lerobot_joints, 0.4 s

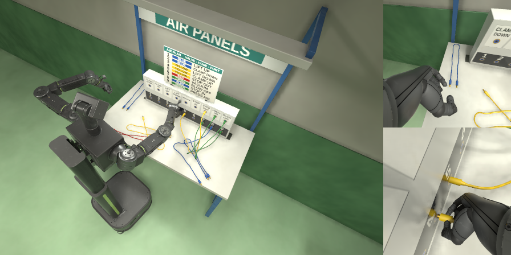R joints 69 1 -74 34 62 -57 133, 704 7 868, 37 73 -58, 12 -66 -74, 2, tips 10 29 90, 15 49 92, 6 38 53, -8 37 46, -18 35 42. L joints 105 103 -96 128 86 -71 87, 392 368 1057, 10 -61 -78, -64 -64 42, 13, tips 14 -21 90, 14 -57 91, 5 -37 62, -8 -33 55, -18 -32 50. Torso joints 739. Base. Camera -159 -703 2212, 50 30 -81, 63 -77 10
{"right_j1.pos": 68.9, "right_j2.pos": 0.6, "right_j3.pos": -73.7, "right_j4.pos": 33.9, "right_j5.pos": 62.4, "right_j6.pos": -56.9, "right_j7.pos": 133.0, "right_grip.pos": 3, "right_thumb_x.pos": 10.3, "right_thumb_y.pos": 28.5, "right_thumb_z.pos": 89.7, "right_index_x.pos": 15.2, "right_index_y.pos": 48.7, "right_index_z.pos": 92.2, "right_middle_x.pos": 5.6, "right_middle_y.pos": 37.9, "right_middle_z.pos": 52.5, "right_ring_x.pos": -8.2, "right_ring_y.pos": 36.6, "right_ring_z.pos": 46.2, "right_little_x.pos": -18.3, "right_little_y.pos": 35.3, "right_little_z.pos": 42.3, "left_j1.pos": 105.4, "left_j2.pos": 103.1, "left_j3.pos": -96.5, "left_j4.pos": 128.2, "left_j5.pos": 86.0, "left_j6.pos": -71.2, "left_j7.pos": 86.9, "left_grip.pos": 16, "left_thumb_x.pos": 14.1, "left_thumb_y.pos": -21.1, "left_thumb_z.pos": 90.4, "left_index_x.pos": 14.2, "left_index_y.pos": -57.3, "left_index_z.pos": 91.1, "left_middle_x.pos": 5.5, "left_middle_y.pos": -36.6, "left_middle_z.pos": 62.1, "left_ring_x.pos": -7.9, "left_ring_y.pos": -33.3, "left_ring_z.pos": 55.1, "left_little_x.pos": -17.8, "left_little_y.pos": -32.3, "left_little_z.pos": 49.6, "t1.pos": 739.1, "forward.pos": 0.0, "left.pos": 0.0, "turn_left.pos": 0.0}

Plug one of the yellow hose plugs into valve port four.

{"right_j1.pos": 68.8, "right_j2.pos": 0.5, "right_j3.pos": -73.7, "right_j4.pos": 33.9, "right_j5.pos": 62.3, "right_j6.pos": -56.6, "right_j7.pos": 132.9, "right_grip.pos": 0, "right_thumb_x.pos": 16.4, "right_thumb_y.pos": 44.1, "right_thumb_z.pos": 80.6, "right_index_x.pos": 19.2, "right_index_y.pos": 32.7, "right_index_z.pos": 80.7, "right_middle_x.pos": 5.6, "right_middle_y.pos": 37.4, "right_middle_z.pos": 55.0, "right_ring_x.pos": -8.2, "right_ring_y.pos": 35.6, "right_ring_z.pos": 47.2, "right_little_x.pos": -17.8, "right_little_y.pos": 34.3, "right_little_z.pos": 43.8, "left_j1.pos": 105.3, "left_j2.pos": 103.0, "left_j3.pos": -96.6, "left_j4.pos": 128.0, "left_j5.pos": 86.0, "left_j6.pos": -71.0, "left_j7.pos": 86.8, "left_grip.pos": 16, "left_thumb_x.pos": 14.2, "left_thumb_y.pos": -21.0, "left_thumb_z.pos": 90.4, "left_index_x.pos": 14.1, "left_index_y.pos": -57.8, "left_index_z.pos": 91.1, "left_middle_x.pos": 4.7, "left_middle_y.pos": -36.1, "left_middle_z.pos": 62.0, "left_ring_x.pos": -7.9, "left_ring_y.pos": -33.3, "left_ring_z.pos": 55.1, "left_little_x.pos": -17.6, "left_little_y.pos": -32.3, "left_little_z.pos": 49.6, "t1.pos": 739.3, "forward.pos": 0.1, "left.pos": -0.1, "turn_left.pos": 0.0}
